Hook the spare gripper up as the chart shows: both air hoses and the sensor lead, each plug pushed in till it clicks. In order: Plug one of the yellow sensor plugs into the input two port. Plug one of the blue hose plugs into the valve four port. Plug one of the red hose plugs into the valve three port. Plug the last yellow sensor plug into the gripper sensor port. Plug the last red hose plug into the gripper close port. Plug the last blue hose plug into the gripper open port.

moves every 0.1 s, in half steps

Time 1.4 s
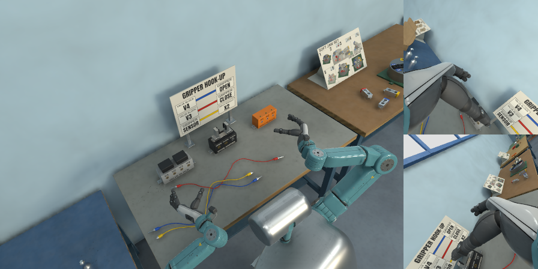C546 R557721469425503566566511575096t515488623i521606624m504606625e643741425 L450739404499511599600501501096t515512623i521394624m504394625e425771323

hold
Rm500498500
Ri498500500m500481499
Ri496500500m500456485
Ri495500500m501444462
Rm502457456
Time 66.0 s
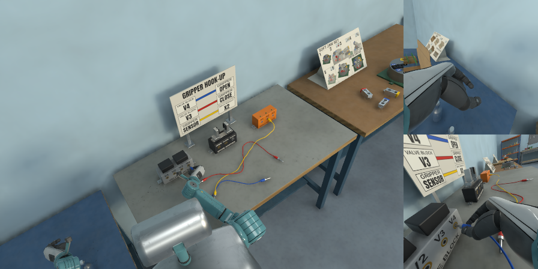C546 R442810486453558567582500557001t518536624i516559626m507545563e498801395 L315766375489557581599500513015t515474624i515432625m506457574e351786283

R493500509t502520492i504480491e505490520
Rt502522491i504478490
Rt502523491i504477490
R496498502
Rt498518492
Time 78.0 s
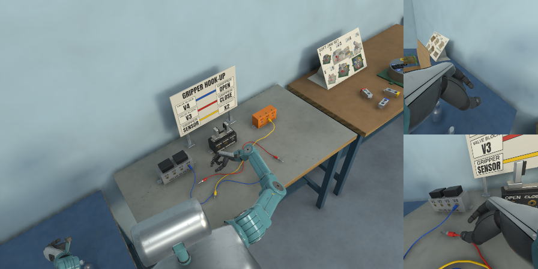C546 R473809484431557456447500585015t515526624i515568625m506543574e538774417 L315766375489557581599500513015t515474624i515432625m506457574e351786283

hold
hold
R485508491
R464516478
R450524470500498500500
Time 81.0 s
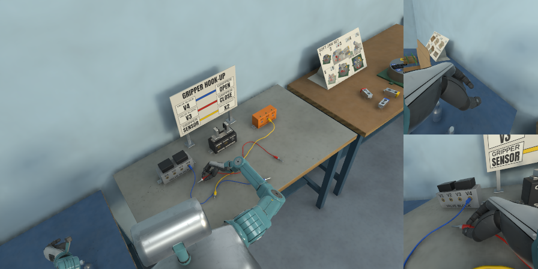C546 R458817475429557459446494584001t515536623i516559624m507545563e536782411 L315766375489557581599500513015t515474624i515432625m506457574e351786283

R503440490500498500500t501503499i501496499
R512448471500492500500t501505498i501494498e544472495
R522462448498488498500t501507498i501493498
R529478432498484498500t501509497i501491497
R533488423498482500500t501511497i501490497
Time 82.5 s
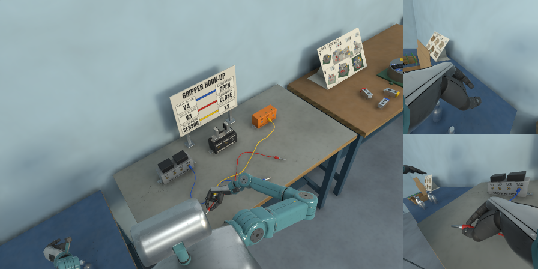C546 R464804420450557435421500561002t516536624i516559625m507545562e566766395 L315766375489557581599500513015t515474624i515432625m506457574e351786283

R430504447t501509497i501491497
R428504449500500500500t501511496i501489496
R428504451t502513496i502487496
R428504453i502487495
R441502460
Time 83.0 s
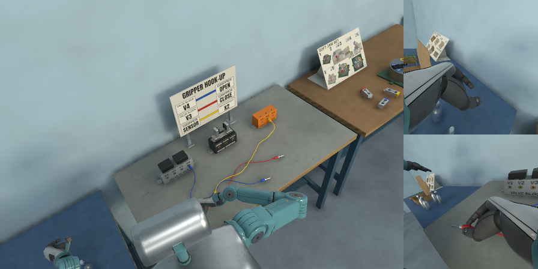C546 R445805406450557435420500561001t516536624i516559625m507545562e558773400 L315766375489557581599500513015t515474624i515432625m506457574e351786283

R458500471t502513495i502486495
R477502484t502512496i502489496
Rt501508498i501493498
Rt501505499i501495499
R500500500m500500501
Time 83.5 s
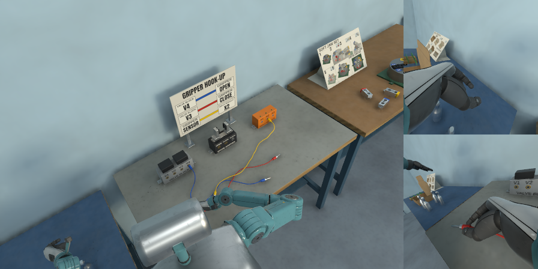C546 R441805403450557435421500561002t516535624i516559625m507545562e554777400 L315766375489557581599500513015t515474624i515432625m506457574e351786283

R498500500
R481500489500502500500t501506498i501493498
R460500479500506500500
R442500470500508500500
R431500463500510500500
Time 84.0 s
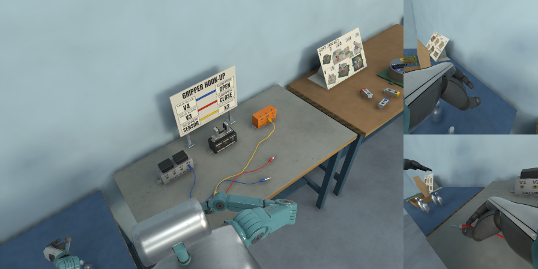C546 R433805399448557437423500564002t516535624i516559625m507545563e548784399 L315766375489557581599500513015t515474624i515432625m506457574e351786283

R427500461500512500500t501507498i501493498
R427500463500512500500t501509498i501491497
R426500469500514500500t501510497i501489496
R424498477502520500500t502512497i502488496
R438494500502528500500t502513495i502487495
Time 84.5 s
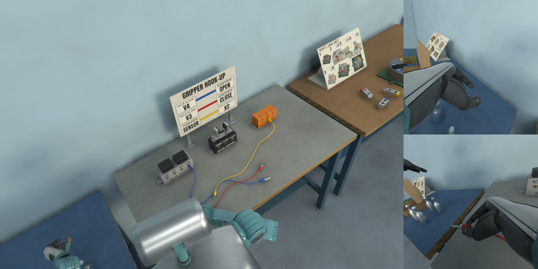C546 R413805390440557444432500573001t516536624i516559625m507545563e528801388 L315766375489557581599500513015t515474624i515432625m506457574e351786283

R458490527500534500500t502515495i503485495
R478490552500538500500m500500499
R491488565502540500500t501514495
R499488568502538500500t501512496i501487495
R503488570500538500500t501514495i501485494
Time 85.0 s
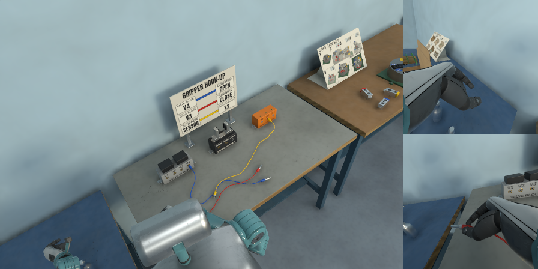C546 R406802406424557470463500593000t517536624i516558625m507545562e515807377 L315766375489557581599500513015t515474624i515432625m506457574e351786283

R505490570500538500500t501512496i501487495e473504492
R507490568500538498500t501513496i502486495e478500506
R511490563502538498500t501514495e483498511
R514492561502538500500e487498517
R520494559500538500500t501513495i502487495e491498519
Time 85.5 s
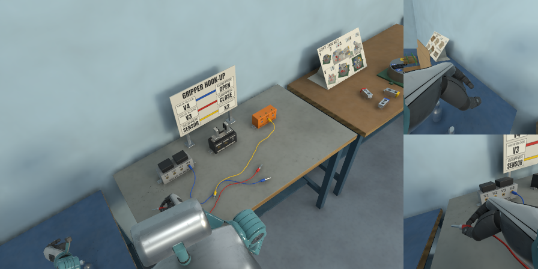C546 R409799425418557498498500600000t516536624i516558625m507545562e510807379 L315766375489557581599500513015t515474624i515432625m506457574e351786283

R524496556500538500500t501508498i502492497e489498517
R528496554502538500500i502491497e491496515
R532496552502538500500e486498505
R536498550500538500500t500506498i500494498e489496509
R537500545500538500500t500507498i500493498m500500501e491496513
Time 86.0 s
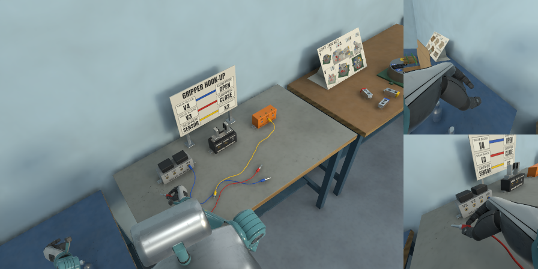C546 R417798440422557527533500594002t516535624i516559625m507545562e508807382 L315766375489557581599500513015t515474624i515432625m506457574e351786283

R541502545500538498500t500506498i500494498e491498511
R545502545500538498500e493494517
R545502543500538500500t501506498e493494517
R547502543502540500500e487498509
R547502543500540500500e487494517
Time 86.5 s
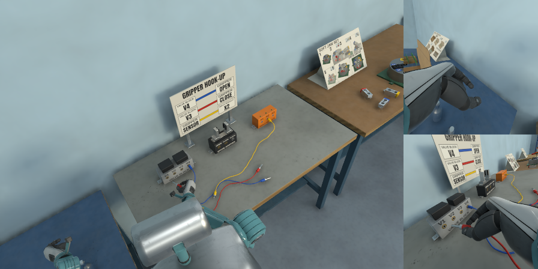C546 R430799453437557553564500577002t516535624i516559625m507545563e505806385 L315766375489557581599500513015t515474624i515432625m506457574e351786283

R545502543500538500500t500508498i501492498e490490527
R542508549500536498500t500507498i501493498e483490521
R536518554500536498500t500506498i501494498e475494516
R518526551500526500500e482488525
R501536546500516500500e490486531
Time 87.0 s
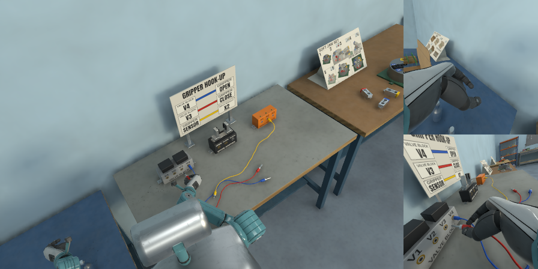C546 R439802466454558568583500556002t516535624i516559625m507545563e501803391 L315766375489557581599500513015t515474624i515432625m506457574e351786283

R491540541t501507498i501493498e490488523
R484538533500502500500t501509497i501491497e485492513
R484526523t501510497i502490497
R489512515t501512496i502488496
Rt501510497i502489496
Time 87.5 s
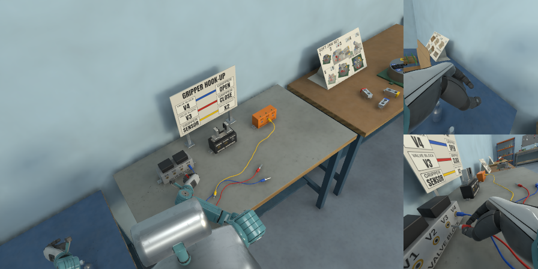C546 R436810474456557569585500553001t516536624i516558625m507545563e498801395 L315766375489557581599500513015t515474624i515432625m506457574e351786283

R500500502t500506499i500494498m500500499
Ri501494498
Rm500500501
Rt501507498m500500501
R496498504
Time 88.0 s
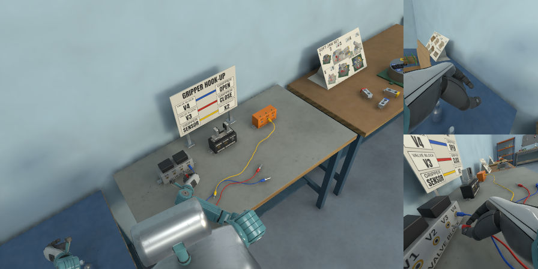C546 R436810474456557569585500553002t516535625i516558625m507545563e498801395 L315766375489557581599500513015t515474624i515432625m506457574e351786283

R491498511500502500500e491490517
R491498513e492486523
R493500513e495488520
R493500513e495492514
R493498513e491494511
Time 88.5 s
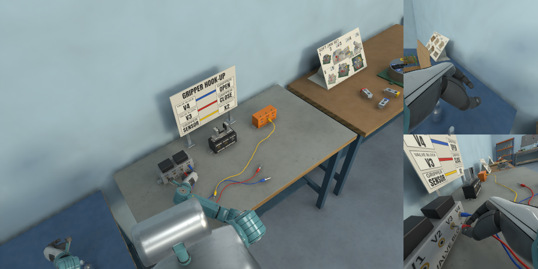C546 R433810478457557570585500553001t516536624i516559625m507545563e496798400 L315766375489557581599500513015t515474624i515432625m506457574e351786283

R495500508e494496506
hold
hold
hold
Rt500505498i500495498
Rt500502499i500498499
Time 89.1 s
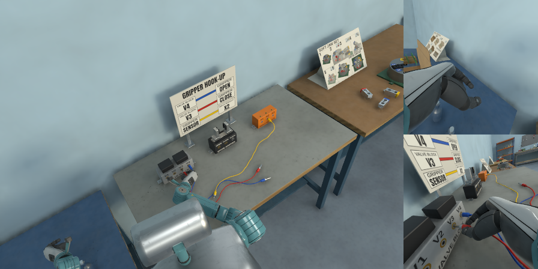C546 R433810478457557570585500553001t516536624i516559625m507545563e496798400 L315766375489557581599500513015t515474624i515432625m506457574e351786283

Rt500499500i500501500
hold
Rt500498500i500502500
Rt500498500i500502500
Rt501496500i500504500
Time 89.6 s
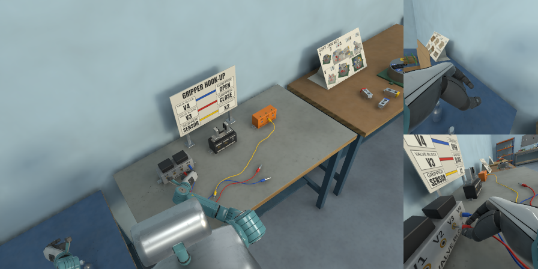C546 R433810479457557570585500553005t516533624i516561625m507545563e496798400 L315766375489557581599500513015t515474624i515432625m506457574e351786283

Rt500495500i500503500m500500502
Rm500499505
Rt499498500i499501500m500500505
Rm500499506
Rm500501504
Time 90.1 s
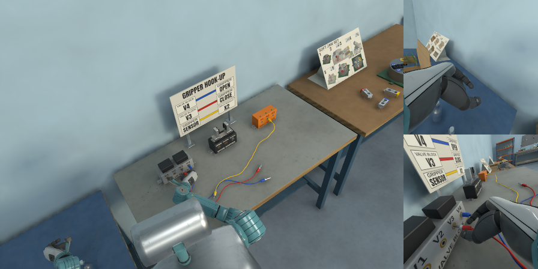C546 R433810479457557570585500553011t516529624i515564625m507544569e496798400 L315766375489557581599500513015t515474624i515432625m506457574e351786283

Rm500500502
Rm499500502
hold
R500506500506500504500m500500502
R500514500513498507500m500500502
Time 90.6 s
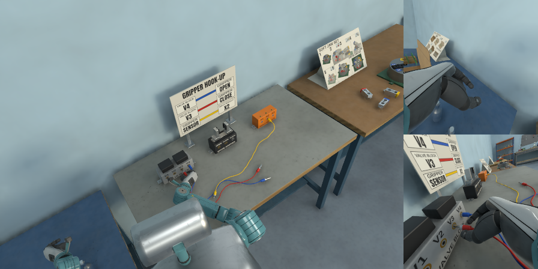C546 R433810479456556571585500553011t516529624i515564625m506544572e496798400 L315766375489557581599500513015t515474624i515432625m506457574e351786283

R500514498510498505500
hold
hold
hold
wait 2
R502500502
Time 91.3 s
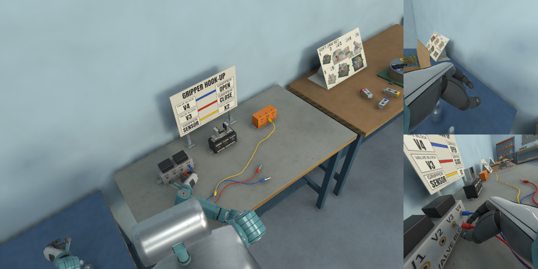C546 R433812478454551573585500553011t516529624i515564625m506544574e497799399 L315766375489557581599500513015t515474624i515432625m506457574e351786283

hold
R502500502
hold
hold
Rt500502500
R498498500t499505500i500496500
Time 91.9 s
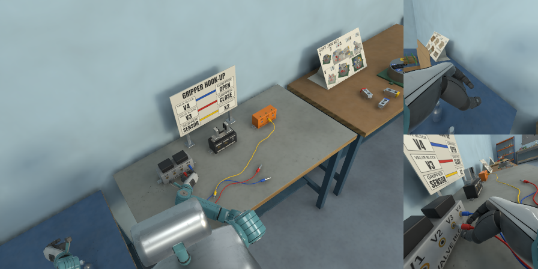C546 R433812479454551573585500553010t516529624i515564625m506544574e498799399 L315766375489557581599500513015t515474624i515432625m506457574e351786283

hold
Rt500505500
Rt500505500i500496500
Rt500505500i500496500
Rt500501500i500499500
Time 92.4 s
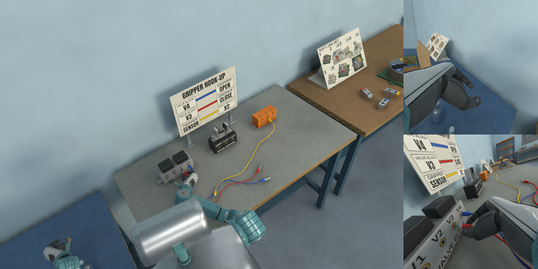C546 R433812479454551573585500553003t515534625i515560626m506544574e497799399 L315766375489557581599500513015t515474624i515432625m506457574e351786283

Rt501514495i502488495m500500499
Rt504526488i505475488m500500497
Rt505534482i507468482
R500500500498500500500i506469483m500500497
R500498500496500498500i506468483m500500497
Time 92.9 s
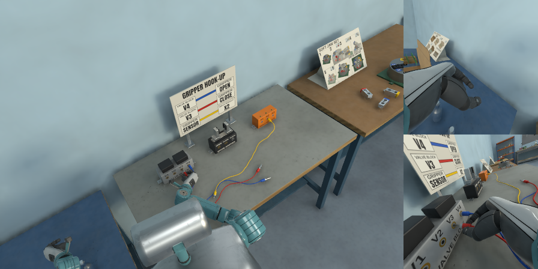C546 R433812479454552572585500553000t515537624i516559625m506544571e497799399 L315766375489557581599500513015t515474624i515432625m506457574e351786283

R498494498492502497500t504532484m500500497
R498492498490502495500i506468483m500500497
R498492500492502495500
R496496502m500500497
R496498504498500498500
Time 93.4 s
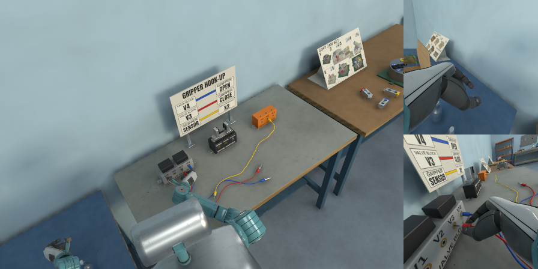C546 R432811479458558569585500552000t515537624i516559625m506544566e495798400 L315766375489557581599500513015t515474624i515432625m506457574e351786283

R494500506
R493500509m500500497
R491500511
R489500511
R489500513
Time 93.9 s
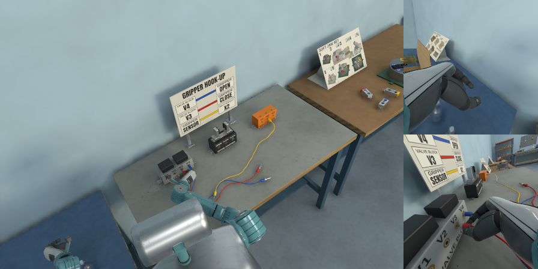C546 R431811481458559569586500552000t515537624i516559625m506544563e493797401 L315766375489557581599500513015t515474624i515432625m506457574e351786283

R491500511
hold
R492500507
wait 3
R490500507
R489500509
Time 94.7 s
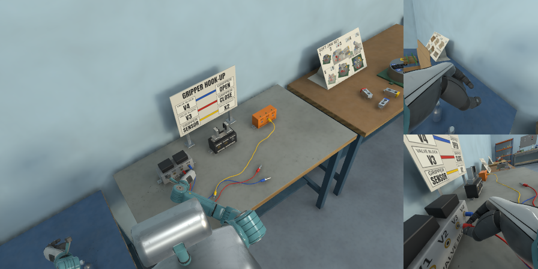C546 R431811481458559569586500552000t514537623i516559625m506544563e492796401 L315766375489557581599500513015t515474624i515432625m506457574e351786283

R489500511
R487500513
R487500513t507532484m500501500
R485500515
R485500519t507532484
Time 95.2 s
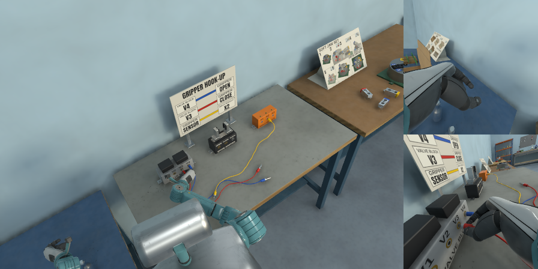C546 R430810482458559569586500552000t513537623i516559625m507545563e491796402 L315765374489557581599500513015t515474624i515432625m506457574e351786283

R485500519
R487500515
hold
hold
R494502506
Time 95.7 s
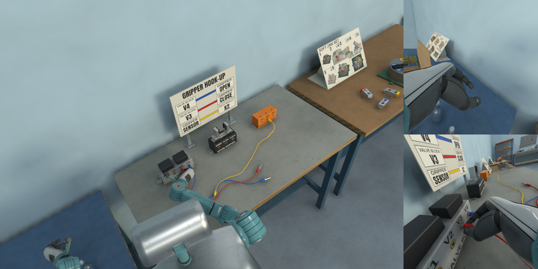C546 R429810484458559569586500552000t513537623i516559625m507545563e489795403 L315766375489557581599500513015t515474624i515432625m506457574e351786283

R500502502
R502500500
R504500498
hold
hold
R502500500t503525489i504475489
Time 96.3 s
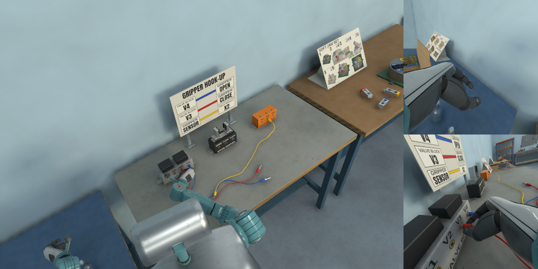C546 R429810483458559569585500552000t514537624i516559625m507545563e490796402 L315766375489557581599500513015t515474624i515432625m506457574e351786283

R502500502t501509497i501491497
Rt500499500i499500500
R500500502t500499500i499501500
Rt500499500i499502500
Rt501499500i500503500
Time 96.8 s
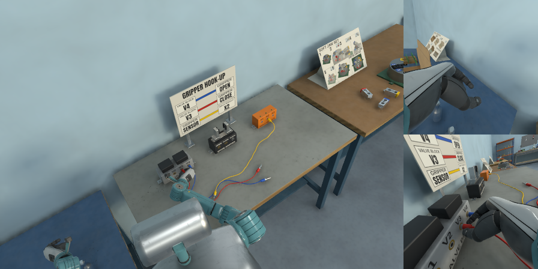C546 R429811483458559569585500552005t514534624i516561625m507545563e491796402 L315766375489557581599500513015t515474624i515432625m506457574e351786283

Rt501494500i500506500m500499502
R502498500t501491500i500507500m500501504
R504490494i500505500m500500505
R507478485t500496500i499502500m500497505e512500503
R514466475m500498505
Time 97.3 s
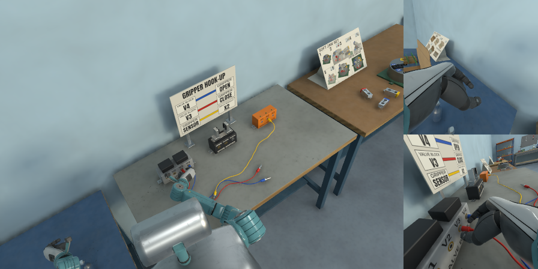C546 R430808482458559569585500552016t515526624i516568625m507544568e492796402 L315766375489557581599500513015t515474624i515432625m506457574e351786283

R520458467m500500504
R527452458m500501504
R529448452m500500502
R532450448m500500502
R532452448
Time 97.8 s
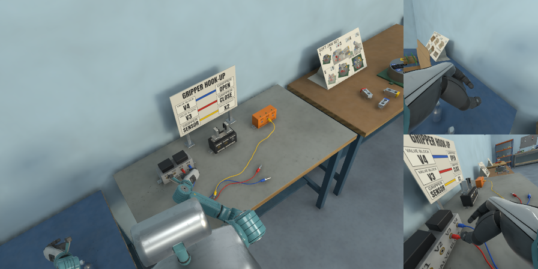C546 R439794469457559569585500552016t515525624i515568625m507544573e498798400 L315766375489557581599500513015t515474624i515432625m506457574e351786283

R527464456
R518474471e501510482
R509486485e495508484
hold
hold
hold
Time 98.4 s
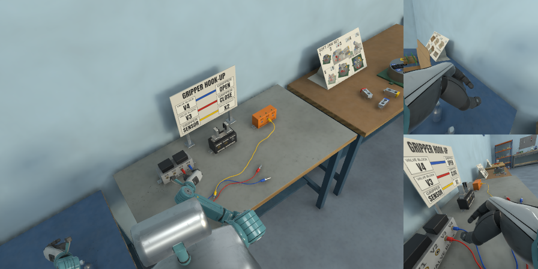C546 R442789464458559569585500552016t515525624i515568625m507544574e499800397 L315766375489557581599500513015t515474624i515432625m506457574e351786283

hold
hold
R498500498
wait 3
B500497500
B500489500
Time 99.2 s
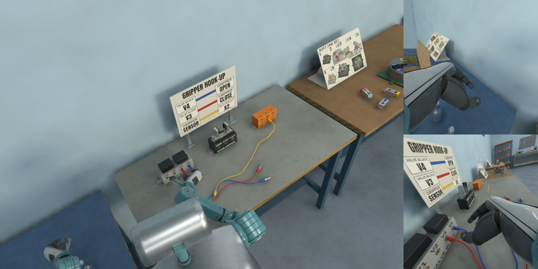C546 R442789463458559569585500552016t515525624i515568625m507544574e499800397 L315766375489557581599500513015t515474624i515432625m506457574e352786283

B500478500
B500467500
B500458499
B500450499
B500443500
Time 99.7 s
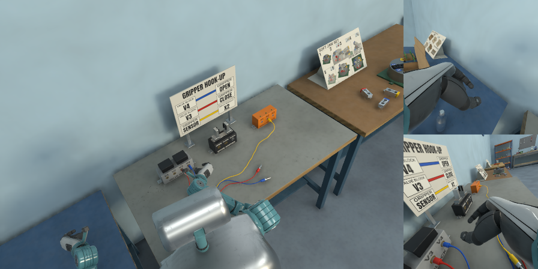C546 R459789474458559569586500552016t515525624i515568625m507544574e516800407 L331766386490557581599500513015t515474624i515432625m506457574e368786294

B500439500
B500436499
B500435499
B500437500
B499440500
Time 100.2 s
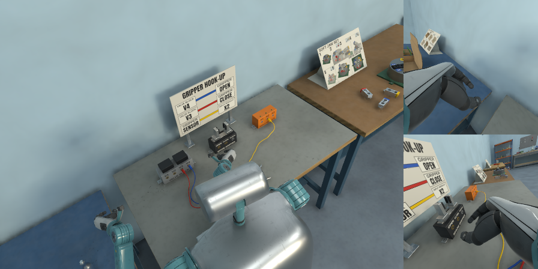C546 R489789493458559569586500552016t515525624i515568625m507544574e545800426 L361766405489557581599500513015t515474624i515432625m506457574e398786313

B499446500
B500453499
B500461499
B500470500
B500481500
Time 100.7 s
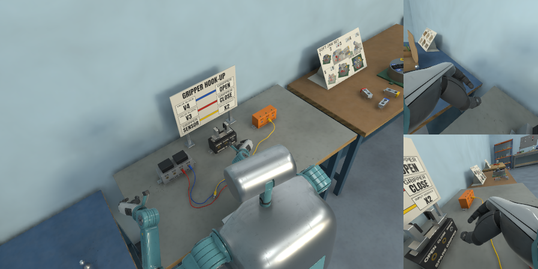C546 R510789506458559569586500552016t515525624i515568625m507544574e566800439 L383766419489557581599500513015t515474624i515432625m506457574e419786327

hold
hold
hold
hold
hold
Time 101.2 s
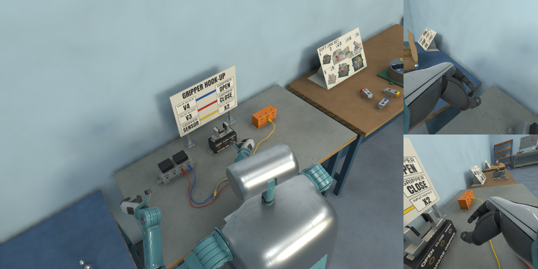C546 R511789507458559569586500552016t515525624i515568625m507544574e568800440 L384766419490557581599500512015t515474624i515432625m506457574e420786327

hold
hold
hold
hold
R496502496500492500500
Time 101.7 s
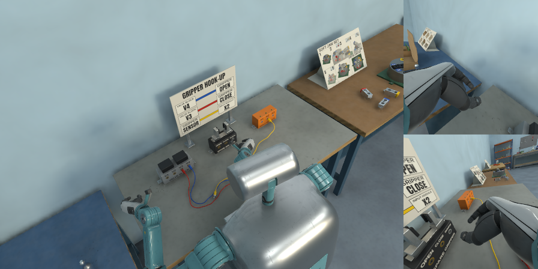C546 R511789507458559569586500552016t515525624i515568625m507544574e568800440 L384766419490557581599500512015t515474624i515432625m506457574e420786327

R493504492500484498500
R491506487498474498500
R485508483498466498500
R483508481500464496500
R485508481500464496500e548496505
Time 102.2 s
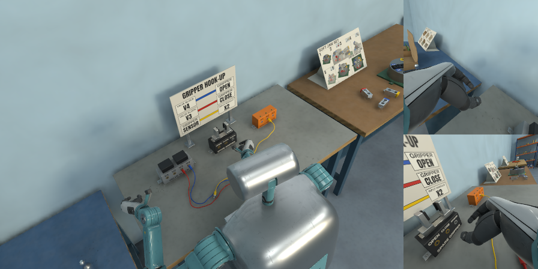C546 R508791503444560557570499571016t515525624i515568625m507544574e576801439 L384766419490557581599500512015t515474624i515432625m506457574e420786327

R485510481498462498500
R483508483498462498500
R483508483498462496500
R483508483498462496500
R483510483498462498500
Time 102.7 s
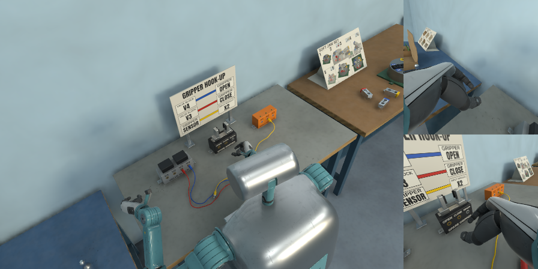C546 R502793497430563533542498591016t515525624i515568625m507544574e588799441 L384766419490557581599500512015t515474624i515432625m506457574e420786327

R483510483498462498500e545478517
R483508483498462498500
R481508483498462498500
R481510483498462500500
R481510483498462500500
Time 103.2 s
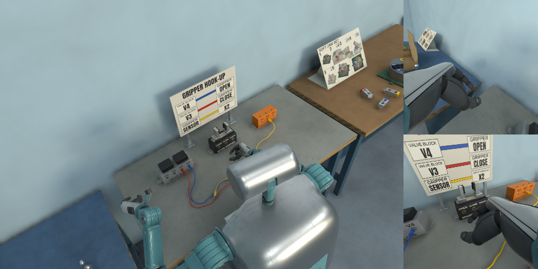C546 R497796491424565506507499600016t515525624i515568625m507544574e598793445 L384766419490557581599500512015t515474624i515432625m506457574e420786327

R483510483498462500500
R481510483498462500500
R479510483498460500500
R481512485498460500500
R481512485498462500500
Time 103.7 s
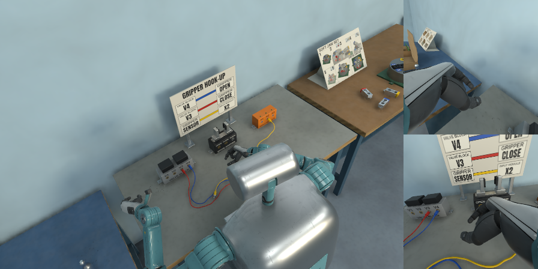C546 R492799486427565478471501596016t515525624i515568625m507544574e603785452 L384766419490557581599500512015t515474624i515432625m506457574e420786327

R479512483498462502500
R479512483498462502500
R479512483496464502500
R479512483496464502500
R479512483498462502500
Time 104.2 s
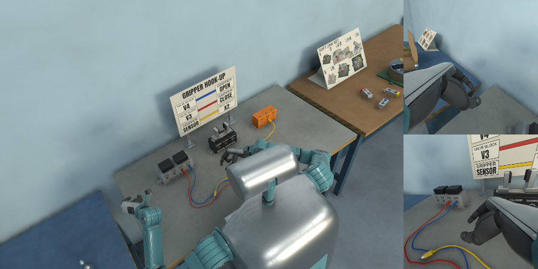C546 R486803480439563453440502580016t515525624i515568625m507544574e600778460 L384766419490557581599500513015t515474624i515432625m506457574e420786327

R477512484498462502500
R477514482496462504500
R476514480496462504500
R477512482498462504500
R475512482498462502500
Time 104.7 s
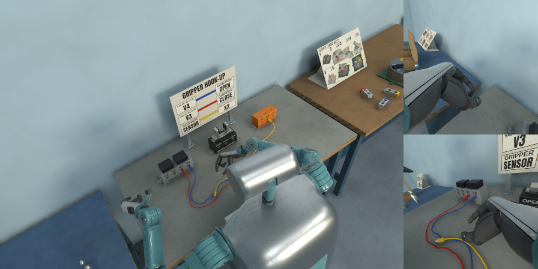C546 R481806474457560432416501554016t515525624i515568625m507544574e588780463 L384766419490557581599500513015t515474624i515432625m506457574e420786327

R477512482496462502500
R479512481498466502500
R481510483498470502500
R485508487498478502500
R489504493500486502500
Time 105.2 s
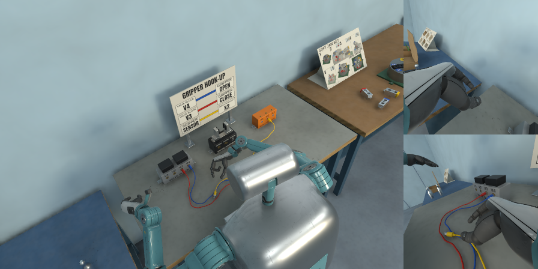C546 R476809469478557421404500528016t515525624i515568625m507544574e572780464 L384766419490557581599500513015t515474624i515432625m506457574e420786327

hold
R500500500500498500500
hold
hold
R495516484
